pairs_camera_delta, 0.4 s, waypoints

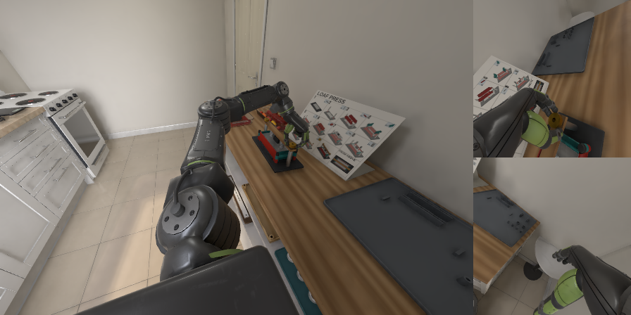R 339 269 -137, 0 80 60, 94 -20 26, 96, tips 15 -12 123, 21 106 124, 4 106 125, -12 107 122, -28 104 102. L 242 -57 677, -2 79 61, -90 -28 34, 30, tips 16 -24 125, 24 -69 126, 6 -68 125, -10 -41 56, -22 -42 51. Base. Head 71 37. Camera 497, 0 -80 -61

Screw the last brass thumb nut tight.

R: position x=-2 y=+0 z=-1 rotation rx=+0.1 ry=+0.0 rz=+0.0 thumb thumb_x=+0 thumb_y=+0 thumb_z=+0 index index_x=+0 index_y=+0 index_z=+0 middle middle_x=+0 middle_y=+0 middle_z=+0 ring ring_x=+0 ring_y=+0 ring_z=+0 little little_x=+0 little_y=+0 little_z=+0 | L: position x=-1 y=+0 z=+0 rotation rx=+0.4 ry=-31.3 rz=-24.3 grip=+7 thumb thumb_x=-1 thumb_y=+3 thumb_z=+0 index index_x=+0 index_y=-4 index_z=+0 middle middle_x=+0 middle_y=-4 middle_z=+1 ring ring_x=+0 ring_y=+1 ring_z=+6 little little_x=+1 little_y=+2 little_z=+6 | base forward=+0 left=+0 turn_left=+0.0
